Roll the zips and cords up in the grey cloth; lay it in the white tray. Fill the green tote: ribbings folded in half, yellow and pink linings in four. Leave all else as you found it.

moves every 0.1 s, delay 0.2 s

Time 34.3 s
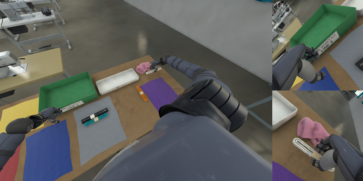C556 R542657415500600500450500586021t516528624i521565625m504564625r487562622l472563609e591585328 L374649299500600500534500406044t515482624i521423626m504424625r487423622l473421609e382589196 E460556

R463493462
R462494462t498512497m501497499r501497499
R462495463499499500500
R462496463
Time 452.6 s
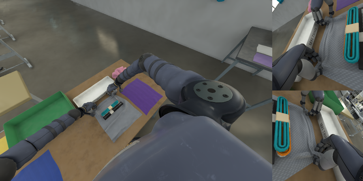C556 R446684364498600499402498483013t516539620i521565624m504569624r488569622l473571609e516577346 L412683325500600503493503400019t516466622i521433624m504430624r487432621l473430609e392592235 E460556

R500504500t500500501i500497500 L500503500t500497500i500504499m500503500r500503500l500503500
R500504500i500497500m500498500r500497500l500497500 L500503501t500496499i500505499m500503500r500503500l500503500
R500504500t500503499i500496500m500497500 Lm500503500r500503500
R500504500t500505498i499495499m500497500r500498500l500498500 L499503501t500497499l500502500
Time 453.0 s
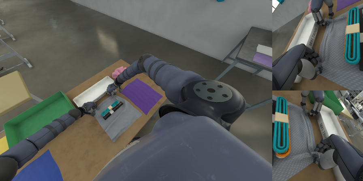C556 R446684364497600499402497483010t516539621i521563623m504565624r488564622l473566609e515578346 L412684326500600503493503400013t516463622i521436624m504434624r487436621l473434609e393592236 E460556

R500503500t500506498i499495499m500497500r500498500l500498500 Lt500497500i499503500m500502500r500502500l499502500
Rt500504499r500498500l500498500 L499503500i499503500m500502500
Rt500501500i500497500r500498500 Lt500498500i500503500r500502500l500502500
R501503501t500499501m500499500r500498500l500498500 Lt500498500i500503500m500502500r500502500l500502500
